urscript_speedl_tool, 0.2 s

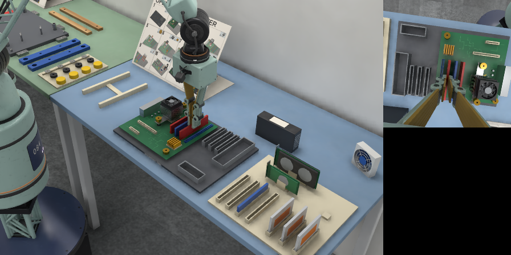R 15 895 1203, 0 100 0, -71 0 71, 6. Base. Camera 1744, 0 61 79, 100 -1 0

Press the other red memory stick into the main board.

speedl(in_tool([0.003, -0.002, 0.015, 0.00, 0.00, 0.00]), a=5)
rq_move(232)
set_base([0.000, 0.000, 0.00])
